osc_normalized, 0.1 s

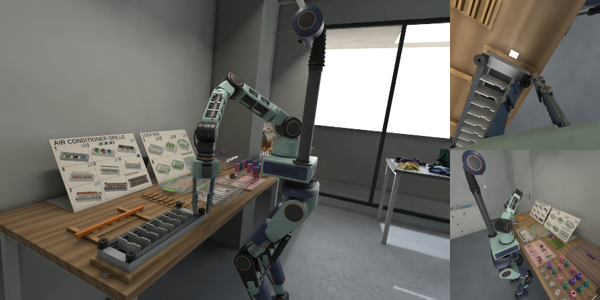R 204 512 835, 0 1 -100, -75 -67 0, 36. Base. Camera -230 1272 1211, 42 -89 -17, -89 -44 8

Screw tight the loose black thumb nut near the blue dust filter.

[0.001, 0.002, 0.000, -0.003, 0.001, 0.347, 0.48, 0.000, 0.000, 0.000]
